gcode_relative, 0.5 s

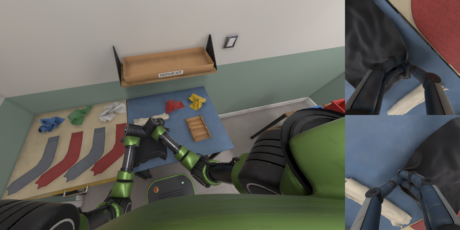R 476 -15 835, -1 1 -100, -80 59 1, 0, tips 0 -8 145, 12 3 146, -12 3 147. L 469 159 835, -1 -1 -100, 81 58 -2, 0, tips 0 9 145, 12 -2 146, -12 -2 147. Base. Camera 100 -15 1669, 51 -12 -85, -23 -97 0

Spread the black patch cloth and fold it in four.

T1 G91 G1 X22.8 Y0.5 Z16.4 A2.0 B-3.0 C1.4 S0.3
T2 G91 G1 X23.2 Y-0.4 Z16.4 A-2.2 B-3.0 C-1.3 S0.5
